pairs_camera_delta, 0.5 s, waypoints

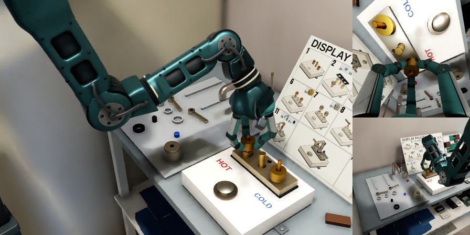R 169 55 909, 5 80 60, -89 -24 39, 27, tips 0 -21 152, 19 11 152, -20 12 152. Base. Camera 693, -4 -80 -59

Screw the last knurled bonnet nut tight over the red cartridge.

position x=+0 y=+10 z=+7 grip=-15 thumb thumb_x=+0 thumb_y=+23 thumb_z=-12 index index_x=-27 index_y=-14 index_z=-18 middle middle_x=+28 middle_y=-16 middle_z=-18 | base forward=+0 left=+0 turn_left=+0.0
